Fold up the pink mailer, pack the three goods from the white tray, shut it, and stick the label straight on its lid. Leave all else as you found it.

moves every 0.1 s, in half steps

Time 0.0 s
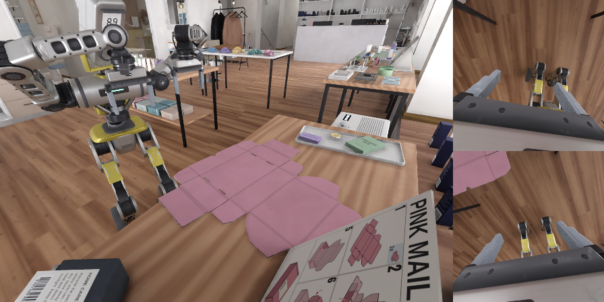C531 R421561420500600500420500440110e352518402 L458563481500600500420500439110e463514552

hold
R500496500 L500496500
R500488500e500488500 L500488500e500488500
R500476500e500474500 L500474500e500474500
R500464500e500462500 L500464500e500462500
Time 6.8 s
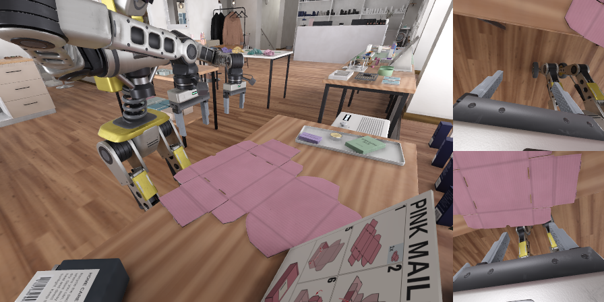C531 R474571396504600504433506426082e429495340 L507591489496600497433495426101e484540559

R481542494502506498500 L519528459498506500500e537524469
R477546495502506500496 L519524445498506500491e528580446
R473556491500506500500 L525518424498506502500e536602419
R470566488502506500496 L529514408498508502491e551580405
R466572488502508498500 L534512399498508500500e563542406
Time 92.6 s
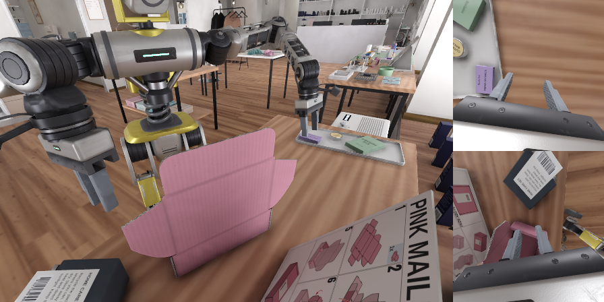C531 R447564313509599491415512552029e372521331 L577589426515598484428499431063e550507498

R502470482517534494500 L566502591509492507504e477482525
R506470481518534496500 L566502591507492505500
R510468481518532496504 L561502583507492505500
R514468480516532496500 L539502552
R511470478516532496500 L514500518502498502500
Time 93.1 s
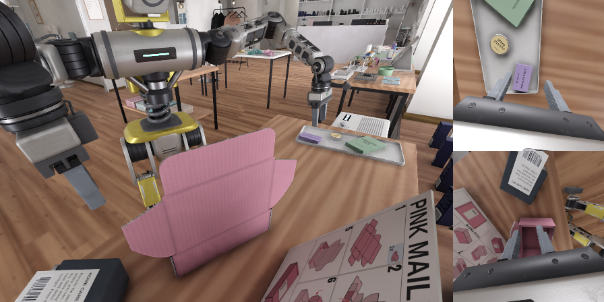C531 R449555308513599504436505577033e376519330 L593590447510599490432500426067e546504503

R511470478518532496500
R512472480516530496500
R509480489510520497500
hold
hold
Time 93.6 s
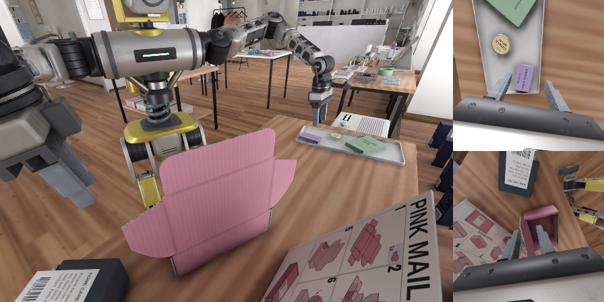C531 R451549305518598512453498588033e379517329 L593590447510599491432500426067e546504502

hold
R500502498
hold
hold
hold
L490536515500500500497
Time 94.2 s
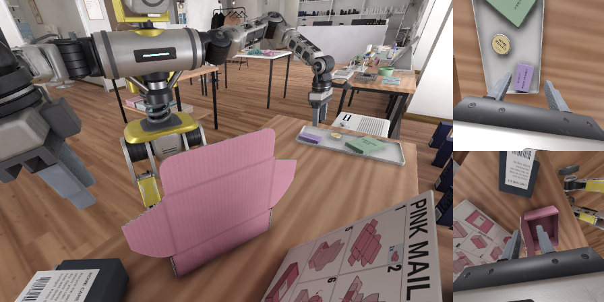C531 R451550304518598511453498588033e379517329 L593590447510599491432500426067e546504502

L482570530500498500500
L483588528500498500497
L490586517
R500500500 L495564509500500500497
L498536502
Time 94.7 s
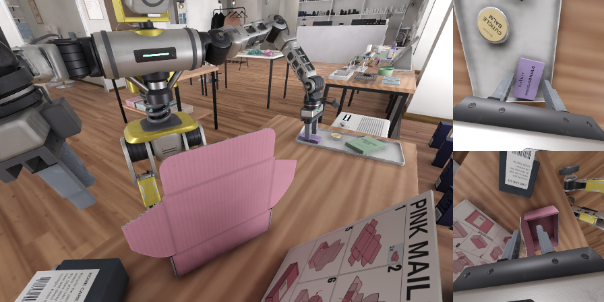C531 R451550304518598511453498588033e379517329 L589609453510599491433500426058e549507499

L500514500500500500497
hold
L500500500500500500497
hold
L500498500500500500497
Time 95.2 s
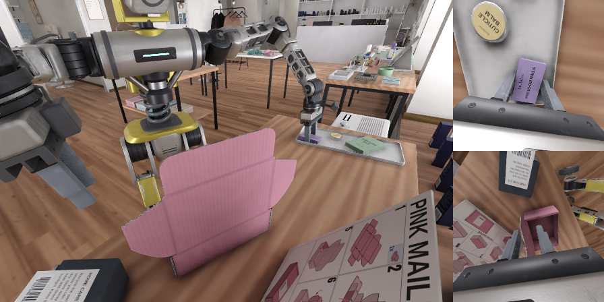C531 R451550304518598511453498588033e379517329 L589611453510599491433500426052e550508498

hold
L500500500500500500497
hold
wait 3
L495458495500500500496
L486422484500496500509e471472528
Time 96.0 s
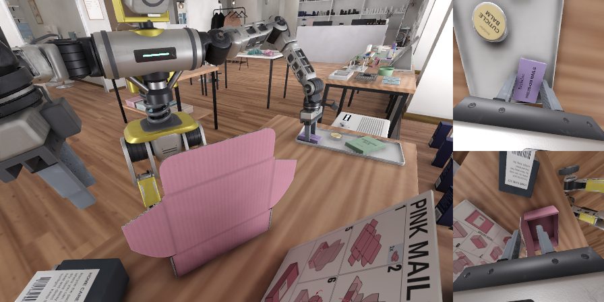C531 R451550304517598511453498588033e379517329 L589608452510599491433500426047e549506499

Re498492500 L465428460500486498500e478480521
L444462438498474500500e498498500
L432484426498470500500e511510491
L428490422498470500509
L430490420498470500500
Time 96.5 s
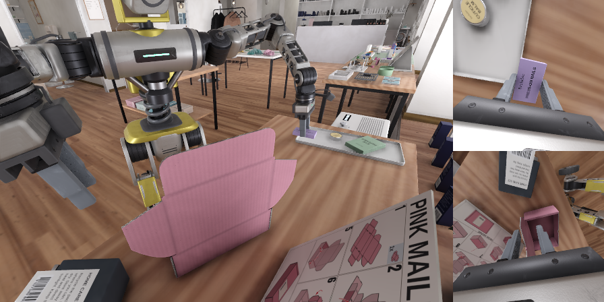C531 R451550304517598511453498588033e379516329 L575597437513599492450500414048e548506500

L430490420498472500500
L430490420498472500500
L430488420498472500500
L432488420498472500500
L430488420500472500500
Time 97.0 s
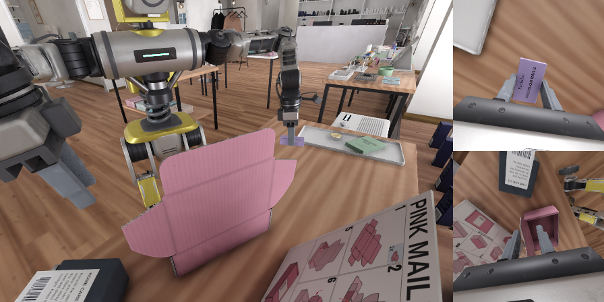C531 R451550304518598511453498588033e379516329 L556594416515599495473499404048e558518487

L430488422500474502500
L430488422498474502500
L430486422498474500500e517554391
L428486422500472500500
L428486422500472502500
